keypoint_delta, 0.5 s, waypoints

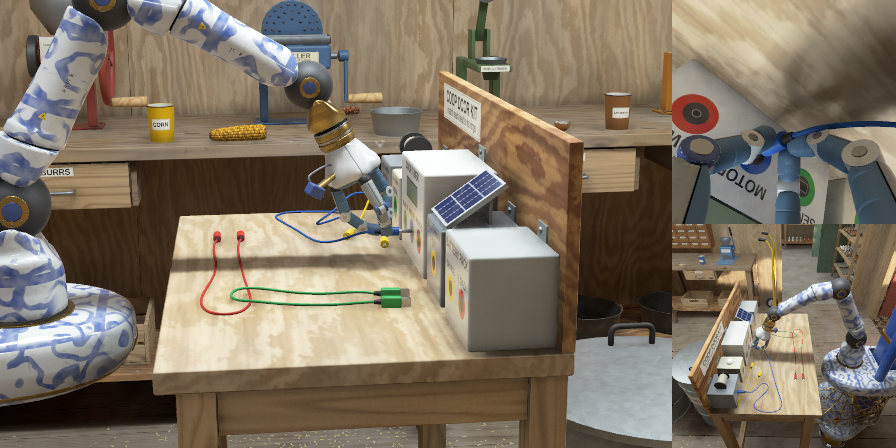R 68 416 1711, 44 89 4, -28 10 95, 7, tips 0 -16 146, 7 7 143, -5 7 143. Base. Camera 474, 0 23 97, 100 1 0

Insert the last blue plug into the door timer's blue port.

R491506498520488510525487497t500512495i492492495m507492495 B501499500
